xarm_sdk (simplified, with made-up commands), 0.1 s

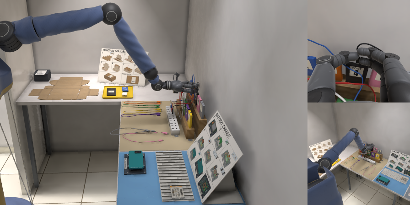R 399 -1284 256, 26 -96 -8, -96 -27 5, 0, tips 0 -11 159, 15 5 158, -15 12 162. Base. Camera -1539 -1181 1012, 91 8 -42, 10 -99 3
arm.set_servo_cartesian([398.9, -1284.0, 255.7, 149.0, -84.6, -43.6])
arm.set_gripper_position(0)
arm.move_thumb(0.0, -11.2, 159.3)
arm.move_index(15.2, 5.3, 157.8)
arm.move_middle(-15.2, 12.5, 161.6)
base.move(0.0, 0.0, 0.0)

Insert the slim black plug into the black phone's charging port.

arm.set_servo_cartesian([399.2, -1283.8, 261.0, 147.8, -84.6, -42.4])
arm.set_gripper_position(3)
arm.move_thumb(0.0, -5.2, 155.3)
arm.move_index(15.2, 3.9, 157.0)
arm.move_middle(-15.2, 4.5, 157.6)
base.move(0.0, 0.1, 0.0)
